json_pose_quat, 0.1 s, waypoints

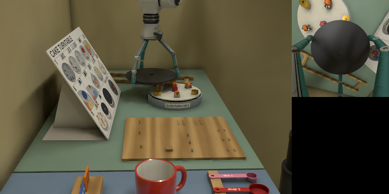R 430 -408 78, 0 0 -100, 85 -52 0, 175, tips 0 -105 194, 91 52 194, -90 52 194. Base. Camera 928 748 459, -36 -87 -35, -92 38 -1
{"arm": {"position": [0.430, -0.408, 0.078], "rotation": [0.001, 0.872, 0.490, 0.002], "gripper": 0.175, "thumb": [0.000, -0.105, 0.194], "index": [0.091, 0.052, 0.194], "middle": [-0.090, 0.052, 0.194]}, "base": [0.000, 0.000, 0.000]}

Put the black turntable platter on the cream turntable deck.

{"arm": {"position": [0.414, -0.386, 0.079], "rotation": [0.000, 0.889, 0.457, -0.003], "thumb": [0.000, -0.099, 0.196], "index": [0.081, 0.047, 0.197], "middle": [-0.081, 0.046, 0.199]}, "base": [0.000, -0.001, 0.000]}
